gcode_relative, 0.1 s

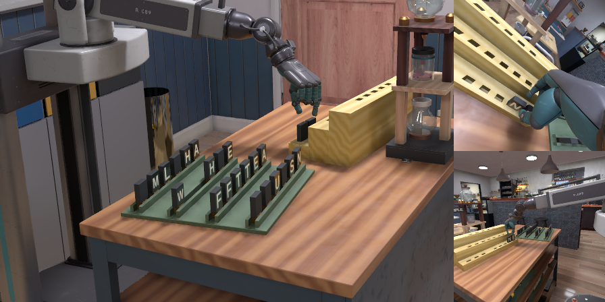R 682 47 106, 1 0 -100, 97 -25 1, 14, tips 15 24 122, 15 71 123, 7 35 83, -8 31 76, -18 32 67. Camera 1322 -1745 664, -42 85 -33, 90 42 -5

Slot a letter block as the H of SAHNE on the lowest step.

G91 G1 X-9.2 Y-12.1 Z1.6 A0.3 B0.2 C-6.9 S15.4
M100 (middle) 0.0 0.6 1.7
